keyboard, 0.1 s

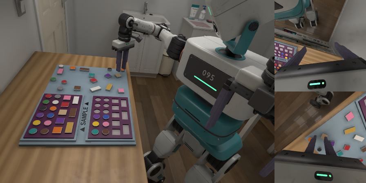R -16 500 909, 0 100 -1, -62 -1 -79, 35. L 270 298 262, 0 100 0, 56 0 -83, 128. Base. Camera 562, 9 58 81, 99 -15 0

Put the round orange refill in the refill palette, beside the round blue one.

R> d2 f2 w14
